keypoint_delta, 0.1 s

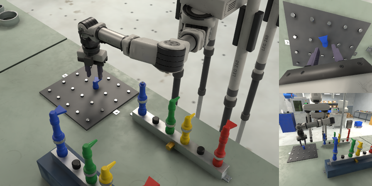R -186 895 1090, 1 100 -1, 95 -1 -32, 40. Base. Camera 966, 0 67 74, 100 0 0

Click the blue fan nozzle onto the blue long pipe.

R500513501499499500499500500 B500500500
